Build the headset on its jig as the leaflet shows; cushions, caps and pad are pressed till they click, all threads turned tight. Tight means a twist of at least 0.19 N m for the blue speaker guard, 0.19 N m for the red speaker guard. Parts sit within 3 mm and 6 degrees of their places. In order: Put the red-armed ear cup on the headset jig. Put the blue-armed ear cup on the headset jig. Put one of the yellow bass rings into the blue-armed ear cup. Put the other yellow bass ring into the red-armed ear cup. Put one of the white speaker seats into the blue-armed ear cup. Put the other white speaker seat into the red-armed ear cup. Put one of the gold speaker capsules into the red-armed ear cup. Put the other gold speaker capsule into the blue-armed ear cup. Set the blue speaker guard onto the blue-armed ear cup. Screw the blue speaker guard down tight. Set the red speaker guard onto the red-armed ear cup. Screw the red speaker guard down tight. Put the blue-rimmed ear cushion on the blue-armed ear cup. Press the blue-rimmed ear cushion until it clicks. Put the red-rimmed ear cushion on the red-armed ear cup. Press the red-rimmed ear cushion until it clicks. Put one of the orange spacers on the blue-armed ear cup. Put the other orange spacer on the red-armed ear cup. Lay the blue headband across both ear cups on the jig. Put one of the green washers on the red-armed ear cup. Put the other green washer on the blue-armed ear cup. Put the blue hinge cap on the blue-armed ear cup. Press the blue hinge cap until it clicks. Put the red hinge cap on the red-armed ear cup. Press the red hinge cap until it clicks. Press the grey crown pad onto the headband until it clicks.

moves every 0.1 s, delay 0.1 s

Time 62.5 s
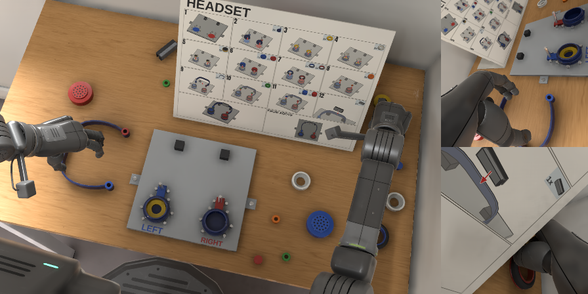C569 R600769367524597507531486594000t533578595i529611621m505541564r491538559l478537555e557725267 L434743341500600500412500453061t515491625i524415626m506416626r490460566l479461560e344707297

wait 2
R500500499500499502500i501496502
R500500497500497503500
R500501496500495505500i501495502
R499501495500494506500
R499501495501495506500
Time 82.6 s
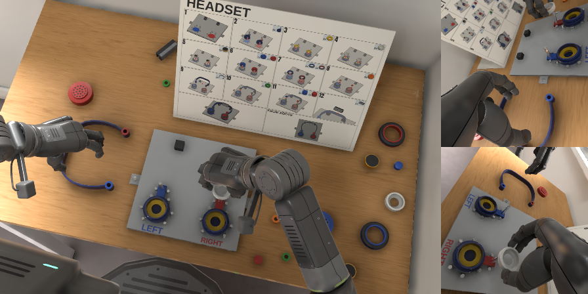C569 R499748325500600500405500532035t515521624i524571626m506571625r490543556l478541551e557728258 L434743341500600500412500453061t515491625i524415626m506416626r490460566l479461560e344707297

R451500489500475501500t501507499i500495499e475507529
R455499490500476501500t501508499i500494499r500500501e474506527
R460500491500479500500t500508499i500495499l501500501e475504524
R467501493500483500500t500507499
R474505494500487500500m500498499r500500501
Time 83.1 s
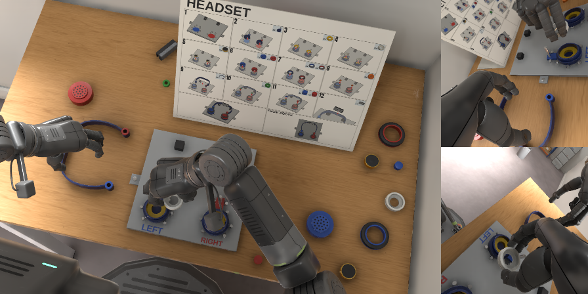C569 R477749320501600500400501493035t515520624i524570626m506571625r490543557l478541552e545730271 L434743341500600500412500453061t515491625i524415626m506416626r490460566l479461560e344707297

R483507496500491501500t501507499l500500501
R493508498500495501500r500499501
R499507499
hold
R501501500500500500500
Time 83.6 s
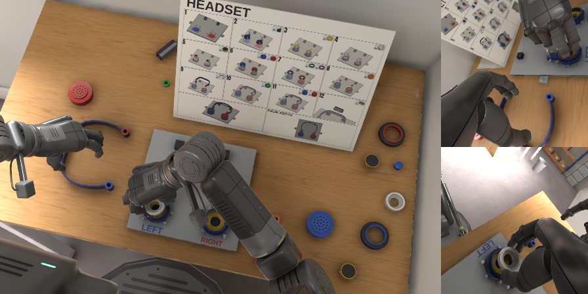C569 R472752319500600500401500484036t515520624i524570626m506571625r490542558l478541553e542731272 L434743341500600500412500453061t515491625i524415626m506416626r490460566l479461560e344707297

hold
R500499500
hold
R501501500
R501504501
R501505501
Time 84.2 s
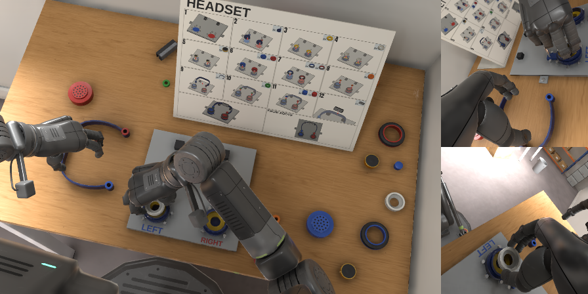C569 R472753319500600500401500483036t515520624i524570626m506571625r490542558l478541553e542731272 L434743341500600500412500453061t515491625i524415626m506416626r490460566l479461560e344707297

R500505501
R500505500
R501506500
R501505500
R501504500
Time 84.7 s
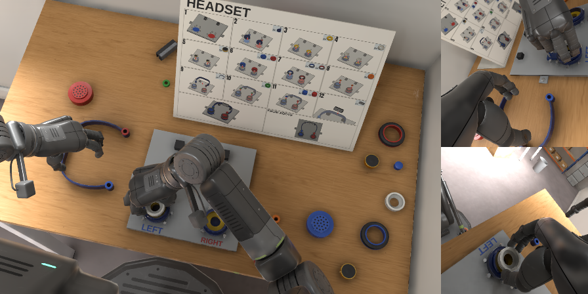C569 R472756320500600500401500483036t515520624i524570626m506571625r490542558l478541553e542731271 L434743341500600500412500453061t515491625i524415626m506416626r490460566l479461560e344707297

R501503500
R501503500
hold
hold
hold
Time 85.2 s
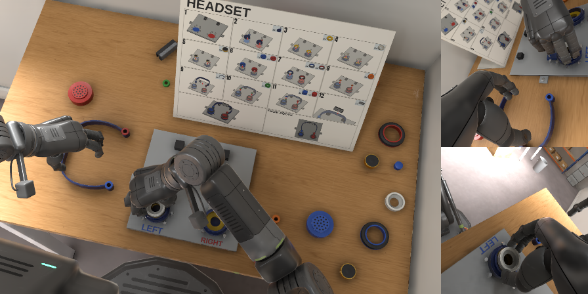C569 R472757319500600500401500484036t515520624i524570626m506571625r490542558l478541553e542731271 L434743341500600500412500453061t515491625i524415626m506416626r490460566l479461560e344707297

hold
hold
R501500499
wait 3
Rt501504499i499498499m500499500
Rt500501500i500499500m500499500
Rt500499500i500501500m500501500
Rt500499500i500502500m500502500
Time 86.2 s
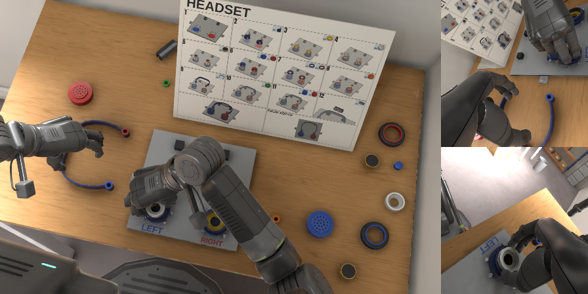C569 R472757319500600500401500484037t515519625i524571626m506571625r490542558l478541553e542731271 L434743341500600500412500453061t515491625i524415626m506416626r490460566l479461560e344707297

Rt500498500i500503500m500503500
Rt500497500i500503500m500504500
Rt500496500i500507500m500506500r500500502l500499502
Rt500498500i500505500r500500504l500499504
hold
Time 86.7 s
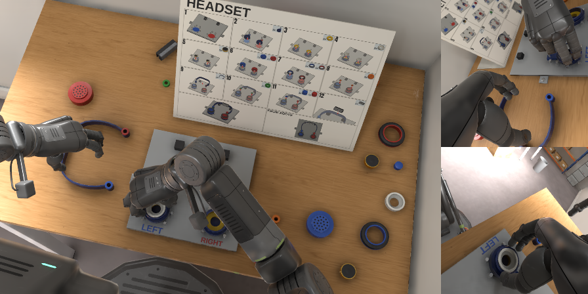C569 R472757319500600500401500484048t515515624i524578626m506577625r490542560l478540554e542731271 L434743341500600500412500453061t515491625i524415626m506416626r490460566l479461560e344707297

Rm500501501r500500503l501499504
Ri499500500l501499503
Rr500500502l501499503
hold
Rr500500502
Rr500499501
R502498500
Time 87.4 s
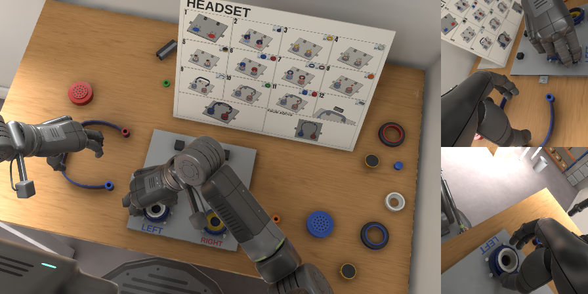C569 R472757319500600500401500484048t515515624i523578626m506578626r490541565l479539560e542731271 L434743341500600500412500453061t515491625i524415626m506416626r490460566l479461560e344707297

R503488499r500499501
R506478499502502500500
R521476501503508501500
R538482501502515500500
R550490501502520500500e531496468
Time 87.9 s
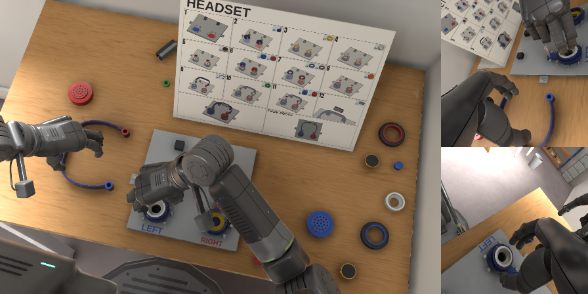C569 R480749320500600503400500494048t515515624i523578626m506578626r490540566l479539560e549730268 L434743341500600500412500453061t515491625i524415626m506416626r490460566l479461560e344707297

R554496501502522500500e530495461
R555500502502523500500
R555500503503523499500
R555500502503524499500
R555500502502524499500e520487462
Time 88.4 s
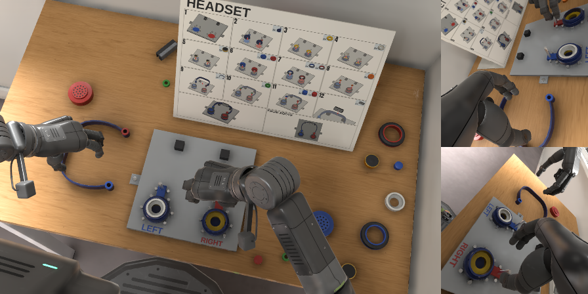C569 R508748321502600507406500534048t515515624i523578626m506578626r490540566l479539560e563725247 L434743341500600500412500453061t515491625i524415626m506416626r490460566l479461560e344707297

R555500502502523499500e516488464
R554500503502523498500e513488467
R554500503502523498500e510488470
R554500503502523498500e507489473
R555500503501524498500e504491476
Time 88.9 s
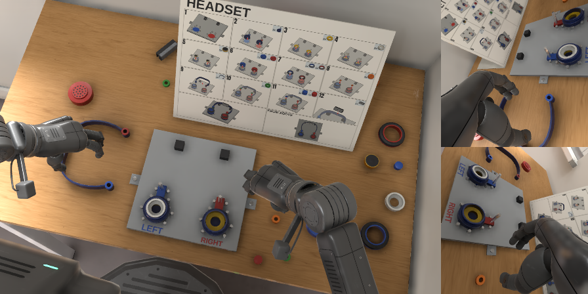C569 R539748322508599508431499572048t515515624i523578626m506578626r490540566l479539560e570719231 L434743341500600500412500453061t515491625i524415626m506416626r490460566l479461560e344707297

R555499503501524497500e502493480
R554500503501523497500e500496485
R554500503501523497500
R554500503501524498500
R554499504500524499500
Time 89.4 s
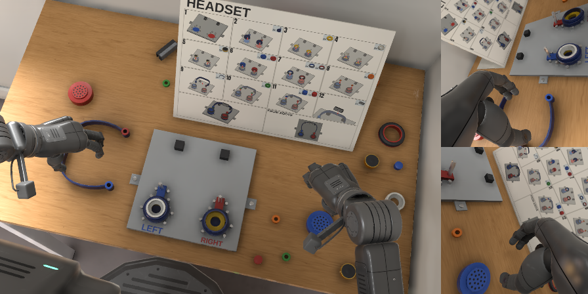C569 R564748322514599506463500593048t515515624i523578626m506578626r490540566l479539560e570717223 L434743341500600500412500453061t515491625i524415626m506416626r490460566l479461560e344707297

R554500504500523499500
R554500504500523499500
R553500503500523499500
R550500503500522500500e499504511
R544504503500519499500
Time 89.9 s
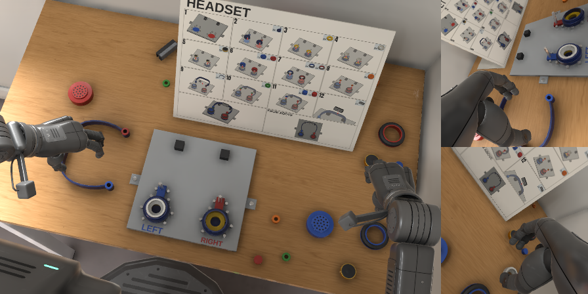C569 R592748323515599500502500600048t515515624i523578626m506578626r490540566l479539560e570717226 L434743341500600500412500453061t515491625i524415626m506416626r490460566l479461560e344707297

R537509503500516499500
R524515502500512499500
R512518502500508500500
R503517501
R500512501500501499500
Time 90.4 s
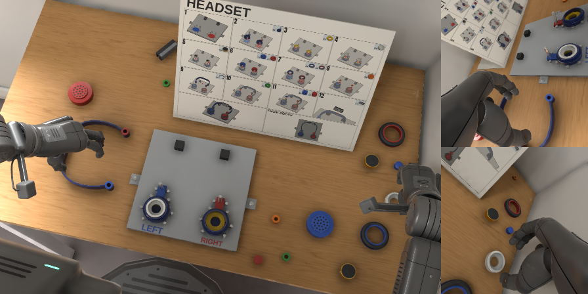C569 R603756324514599497521500598048t515515624i523578626m506578626r490540566l479539560e568720229 L434743341500600500412500453061t515491625i524415626m506416626r490460566l479461560e344707297

R499506500
R499502500
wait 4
R499499501
hold
R499499501
hold
hold
R499506500
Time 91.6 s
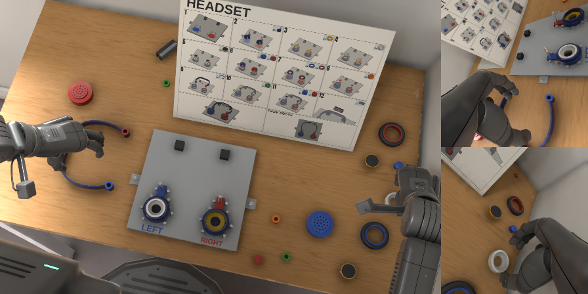C569 R603757324515599497521500598048t515515624i523578626m506578626r490540566l479539560e567720229 L434743341500600500412500453061t515491625i524415626m506416626r490460566l479461560e344707297

R498512500500501500500
R498515499
R499514500
R499511500
R500506500
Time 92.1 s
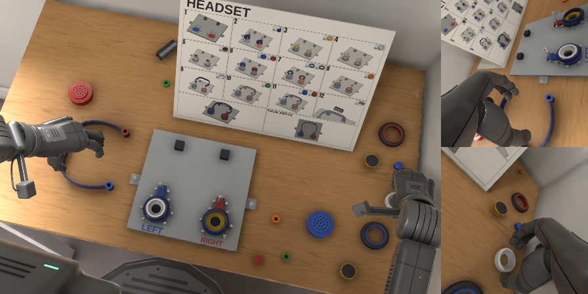C569 R602764324515599497522500598048t515515624i523578626m506578626r490540566l479539560e565722229 L434743341500600500412500453061t515491625i524415626m506416626r490460566l479461560e344707297

R500502500
hold
hold
R500500501t500505500i500495500m500494500
hold
Rt500505500i500495500m500494500
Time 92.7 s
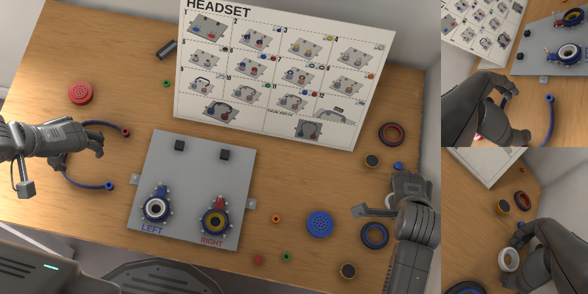C569 R602765324515599497522500598042t515518625i523576626m506574626r490540566l479539560e565722229 L434743341500600500412500453061t515491625i524415626m506416626r490460566l479461560e344707297

Rt500505500i500494500m500494500
Ri500494500m500494500
Rt500499500i500494500m500499500
Rt500503499i500498499m500498499
Rt501508498i500498499m500496498r500500499l500500499
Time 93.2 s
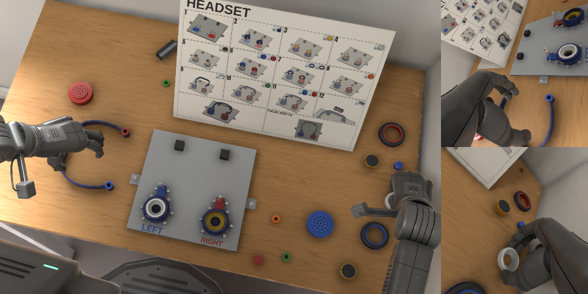C569 R602764324515599497522500598037t515518625i523571626m506570626r490540566l479539560e565722229 L434743341500600500412500453061t515491625i524415626m506416626r490460566l479461560e344707297

Rt501512498i500497499m500495498r500500497l500500497
Rl501500497
R500493500r500500497
R500482500r499500497l501501497
R495469500499498500500i499495499
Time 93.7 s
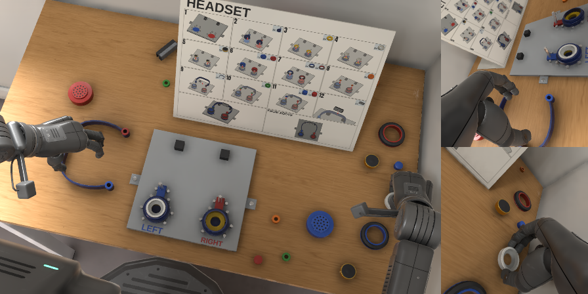C569 R602763324515599497522500598035t515521624i524571625m506570625r491540562l479539557e566722229 L434743341500600500412500453061t515491625i524415626m506416626r490460566l479461560e344707297

R485461499499494500500r500500497
R471464497500488500500r500501497l500500498
R456478495500481500500
R446491493500476501500r500501497l500500498
R443497493500474501500
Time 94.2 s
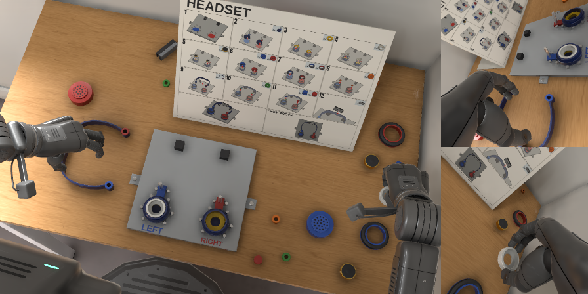C569 R586748322516599500497500600035t515521624i523571625m506570625r490541558l479540553e569717223 L434743341500600500412500453061t515491625i524415626m506416626r490460566l479461560e344707297

R443499493500473501500e499498489
R443500493500473501500r499501499l500501499e499498493
R444500493499474501500e501498496
R444499493500474500500e503497500
R444500493500473500500e503499504
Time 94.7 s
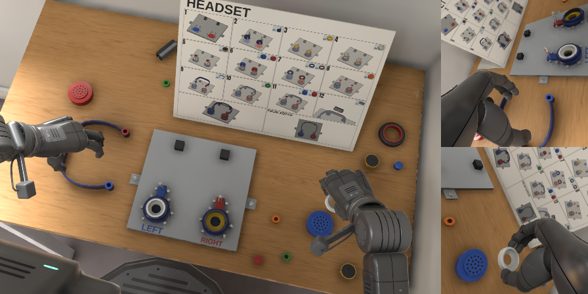C569 R557748318514599507453501588035t515521624i523571625m506570625r490542556l478541551e569716220 L434743341500600500412500453061t515491625i524415626m506416626r490460566l479461560e344707297

R444500493500474501500
R444500493500474501500
R445499494500474501500
R445499494499474501500
R446499494499475501500e494512525
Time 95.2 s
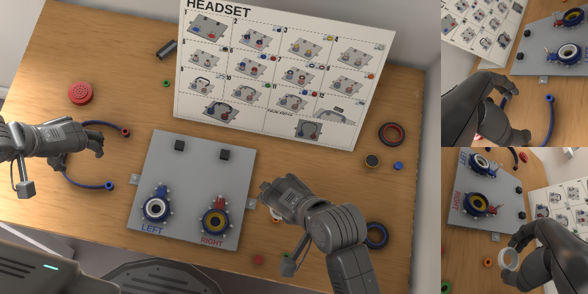C569 R528748315509599512418501557035t515521624i523571625m506570625r490542556l478541551e571717227 L434743341500600500412500453061t515491625i524415626m506416626r490460566l479461560e344707297

R450500494500477501500e490514525
R455500495500479501500e489514524
R463502496500483501500e489512521
R470504497500486501500
R480507497500491500500
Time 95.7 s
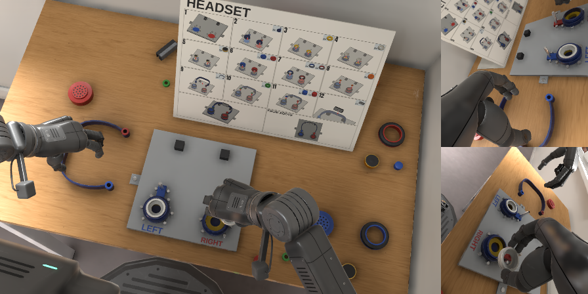C569 R507749312504599515404500526035t515521624i523571625m506570625r490542556l478541551e565723239 L434743341500600500412500453061t515491625i524415626m506416626r490460566l479461560e344707297

R490508499500495500500
R497508500
hold
hold
hold
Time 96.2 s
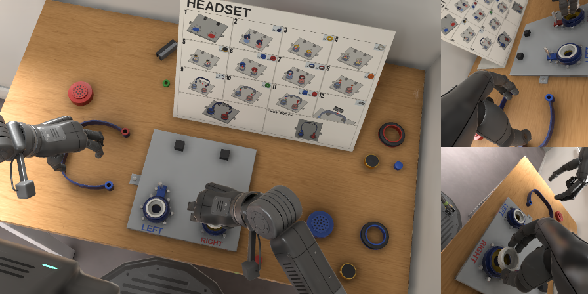C569 R504752312504599515402500522035t515521624i523571625m506570625r490542556l478541551e564725239 L434743341500600500412500453061t515491625i524415626m506416626r490460566l479461560e344707297

hold
R500502500
R500504500t499509499r500501500l500501499
R500505500
R500505500
R501505500
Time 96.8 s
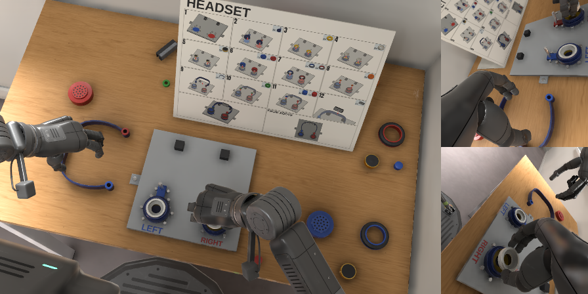C569 R504754312504599515402500522035t514520625i523571625m506570625r490543556l478542551e564725239 L434743341500600500412500453061t515491625i524415626m506416626r490460566l479461560e344707297

R501505501
R501505501
R500504501
R500503500
R500502500t501510498i500496499
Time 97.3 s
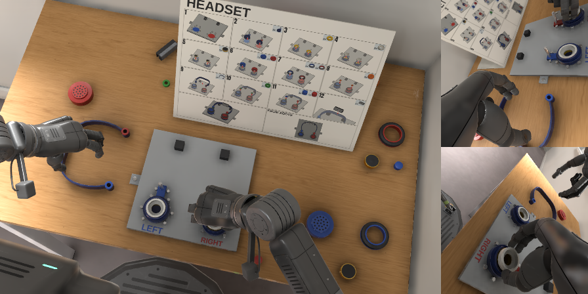C569 R504756312504599515402500522035t514520625i523571625m506570625r490543556l478542551e563725238 L434743341500600500412500453061t515491625i524415626m506416626r490460566l479461560e344707297

hold
hold
hold
Rt501505500i500498500m500497500
Rt499500500i499500500m500499500
Rt500499500i500501500m500501500
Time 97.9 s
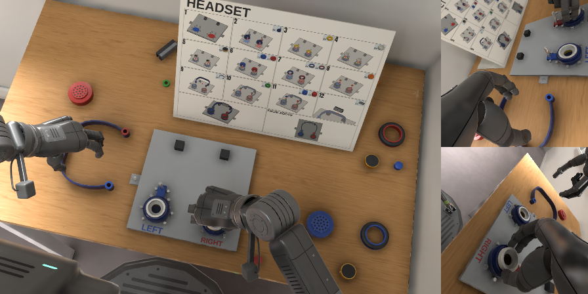C569 R504757312504599515402500522036t514520625i524571625m506571626r490543556l478542551e563725238 L434743341500600500412500453061t515491625i524415626m506416626r490460566l479461560e344707297

Rt500499500i500502500m500502500
Rt500498500i500503500m500503500
Rt500497500i500503500m500503500
Rt500496500i500505500m500506500r500498503l501499503
Rr500497504l500499503
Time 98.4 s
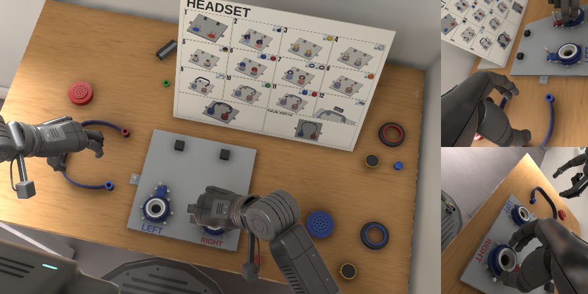C569 R504757312504599515402500522044t514516625i524576625m506575626r490542557l478542551e563725238 L434743341500600500412500453061t515491625i524415626m506416626r490460566l479461560e344707297

Rt501499500m500503499r500498506l501498506
Rr500500504l500499504
Rr500500503l500500503
Rr500500502l500500502
Rr500500502
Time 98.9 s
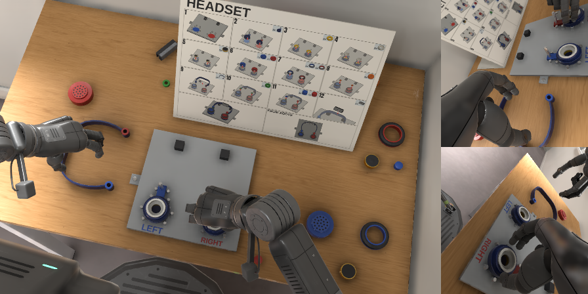C569 R504757312504599515402500522048t515515625i524578625m506578625r490540564l478540558e563725238 L434743341500600500412500453061t515491625i524415626m506416626r490460566l479461560e344707297

Rr500500502
Rr500500502l501500501
R501498500t500503500i500497500m500498500l501499502
R502488500499500501500t500504500i500498500m500499500l501499501
R506479499498502501500t500509499i500496500m500497500r500500498l500500498
R518478495497512501500t500501500i500499500m500500501r500500501l500500501e509492490
R532483490497522501500m500499500r500500501l500500501e512487470
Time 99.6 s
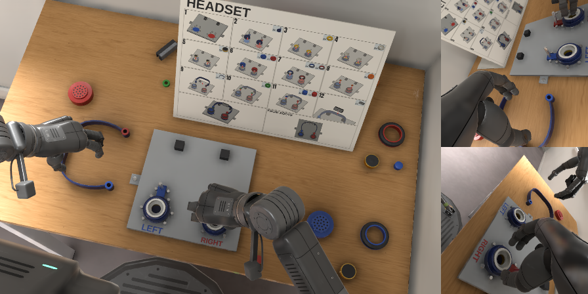C569 R509750311504599512405500532040t515521624i524575625m506576625r490540565l479539559e566723237 L434743341500600500412500453061t515491625i524415626m506416626r490460566l479461560e344707297

R540491486497529501500e511482455
R543497485497532501500e507481450
R543500485497533502500e500483449
R543500486497532502500e492488452
R543500486498532502500
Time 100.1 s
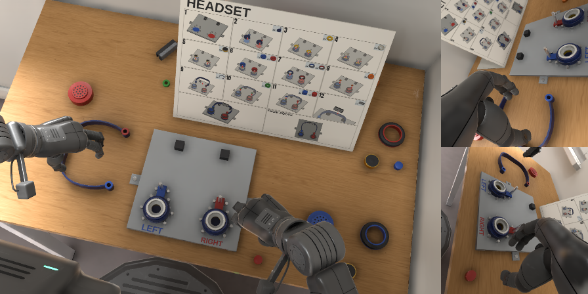C569 R528748303504600505433499574042t515518625i524575625m506576625r490540566l479539560e567715213 L434743341500600500412500453061t515491625i524415626m506416626r490460566l479461560e344707297

R543500486498533502500
R544500486498533502500
R544500486498533502500
R544501486499533502500
R544501485499533502500e468509481
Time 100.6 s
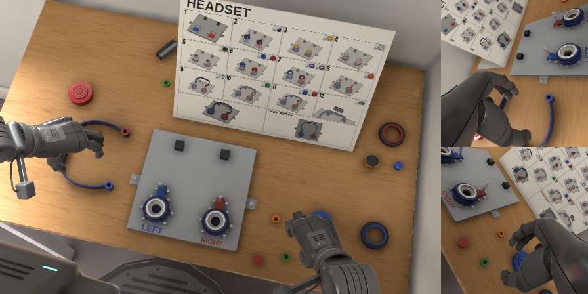C569 R550748295501600501485500599042t515518625i524575625m506576625r490540566l479539560e555713195 L434743341500600500412500453061t515491625i524415626m506416626r490460566l479461560e344707297

R542501486499532502500e469512488
R540501487499530501500
R536504489500527500500
R530507491500524499500
R521512493499519499500
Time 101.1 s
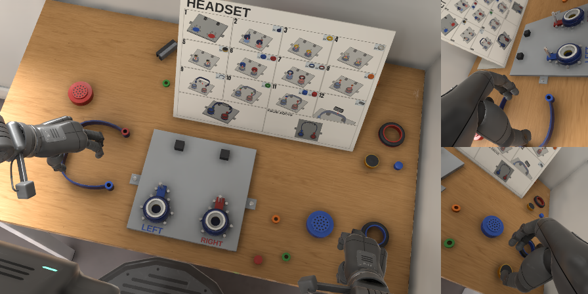C569 R571750287500600501538500593042t515518625i524575625m506576625r490540566l479539560e542719192 L434743341500600500412500453061t515491625i524415626m506416626r490460566l479461560e344707297

R513516496499513500500
R506516499500507500500
R502512501
R500506501
hold
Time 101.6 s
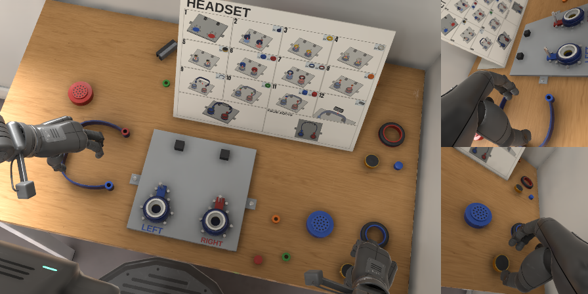C569 R573756286500600500546500589042t515518625i524575625m506576625r490540566l479539560e537722193 L434743341500600500412500453061t515491625i524415626m506416626r490460566l479461560e344707297

hold
hold
R499506501
R499513500
R500516500
R500513500
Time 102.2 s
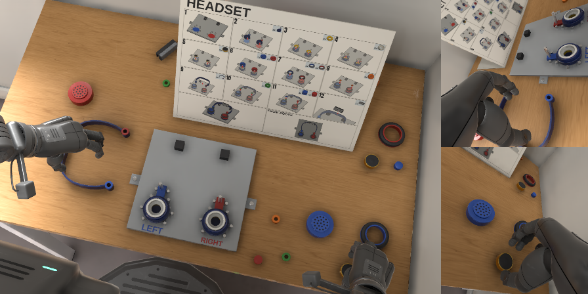C569 R573760286500600500546500589042t515518625i524575625m506576625r490540566l479539560e535722193 L434743341500600500412500453061t515491625i524415626m506416626r490460566l479461560e344707297

R500510501
R500507501
hold
hold
hold
